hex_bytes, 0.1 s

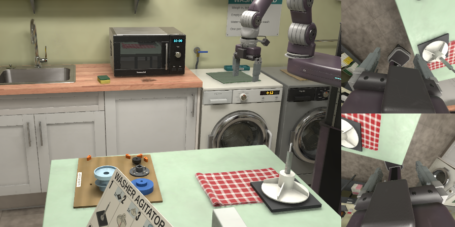R 312 404 1597, -1 100 1, -64 -1 77, 94. L 645 518 1100, -1 100 0, -92 -1 39, 94. Base. Camera 761, 1 34 94, 100 -2 0

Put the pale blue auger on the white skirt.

8018178048008008000007F88137F88008008000008037107D2
